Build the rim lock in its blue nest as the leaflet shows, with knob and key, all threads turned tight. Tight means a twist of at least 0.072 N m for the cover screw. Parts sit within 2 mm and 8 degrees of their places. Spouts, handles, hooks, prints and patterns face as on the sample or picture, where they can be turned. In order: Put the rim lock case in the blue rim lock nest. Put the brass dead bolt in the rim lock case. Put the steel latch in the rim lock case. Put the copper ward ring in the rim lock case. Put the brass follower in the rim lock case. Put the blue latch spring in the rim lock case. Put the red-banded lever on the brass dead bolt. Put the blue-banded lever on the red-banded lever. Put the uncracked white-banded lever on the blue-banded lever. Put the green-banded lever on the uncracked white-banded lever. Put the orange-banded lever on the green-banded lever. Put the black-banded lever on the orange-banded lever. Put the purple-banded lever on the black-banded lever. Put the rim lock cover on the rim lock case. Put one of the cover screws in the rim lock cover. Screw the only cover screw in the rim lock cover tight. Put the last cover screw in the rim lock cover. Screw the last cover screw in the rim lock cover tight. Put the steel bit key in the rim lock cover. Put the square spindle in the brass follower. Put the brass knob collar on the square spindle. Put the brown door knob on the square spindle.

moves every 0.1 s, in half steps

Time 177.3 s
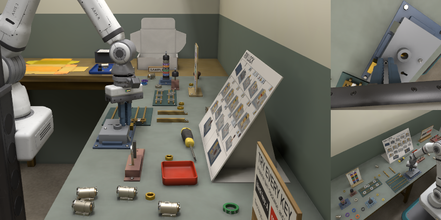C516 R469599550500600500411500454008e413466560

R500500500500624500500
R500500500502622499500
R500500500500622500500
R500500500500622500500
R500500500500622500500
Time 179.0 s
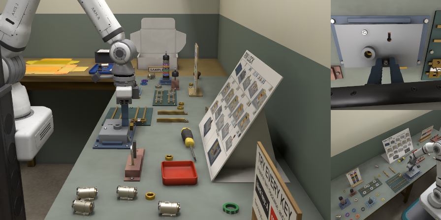C516 R470599550500600500493500600014e413466560

R500500500500380500500
R498500501500378500500
R498500501500376500500
R500500500500376500500
R502500499500378500500
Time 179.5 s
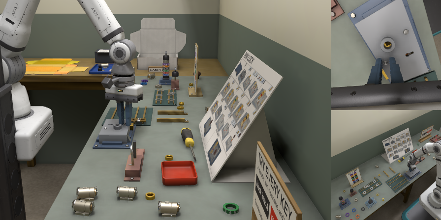C516 R469599550500600500404500528014e413466560

R500500500500378500500
R500500500500378500500
R500500500500378500500
R500500500500378500500
R500500500500378500500
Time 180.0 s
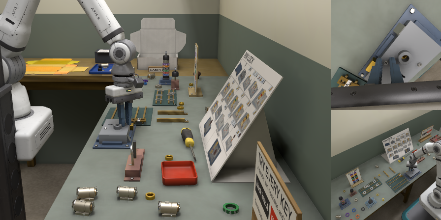C516 R470599550500600500425500434014e413466560

R500498500500376500500
R500498500500376500500
R500500500500378500500
R500500500500378500500
R500500500500378500500
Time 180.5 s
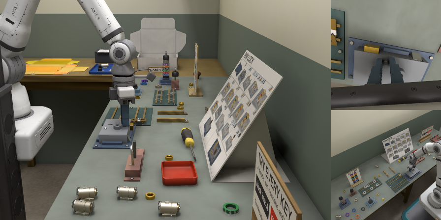C516 R469599550500600500537500407014e413466560

R500500500500378500500
R500500500499378498500
R500500500499376498500
R500498500498376501500
R501500502498378501500
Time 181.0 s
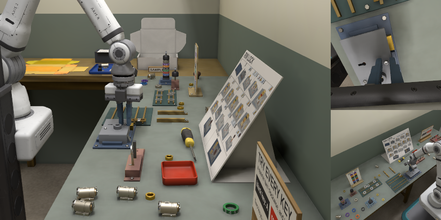C516 R469599550500600500600500494014e413466560

R501500502500378500500
R498500501500378500500
R499500498500378500500
R500500500500386500486
R500500500500426500500
